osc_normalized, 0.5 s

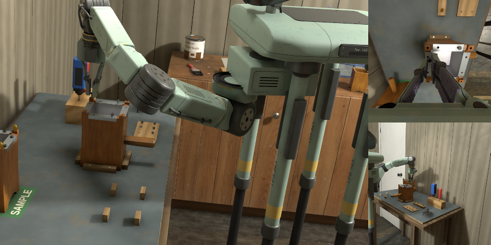R 616 -139 231, 0 0 -100, -97 26 0, 8. Base. Camera 743 1423 816, -24 -89 -39, -97 21 10

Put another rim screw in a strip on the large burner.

[0.026, 0.018, -0.035, 0.000, 0.000, 0.000, 1.00, 0.000, 0.000, 0.000]
